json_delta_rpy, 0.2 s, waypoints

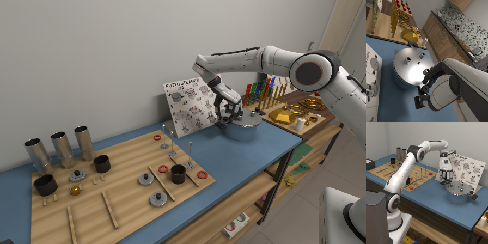R 629 -269 134, 0 0 -100, -89 -45 0, 36, tips 21 38 177, 34 96 178, 9 95 178, -15 57 91, -31 56 82. Base. Camera 383 532 571, 46 -73 -50, -84 -54 2

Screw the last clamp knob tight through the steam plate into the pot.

{"arm": {"position": {"x": -2.6, "y": 1.5, "z": 0.5}, "rotation": {"roll": -0.2, "pitch": 0.0, "yaw": 18.8}, "thumb": {"thumb_x": 0.2, "thumb_y": 0.1, "thumb_z": 0.0}, "index": {"index_x": 0.0, "index_y": -0.1, "index_z": 0.0}, "middle": {"middle_x": 0.0, "middle_y": -0.1, "middle_z": 0.0}, "ring": {"ring_x": -0.1, "ring_y": 0.4, "ring_z": 1.6}, "little": {"little_x": 0.6, "little_y": 0.1, "little_z": 1.4}}, "base": {"forward": -0.1, "left": 0.0, "turn_left": 0.0}}
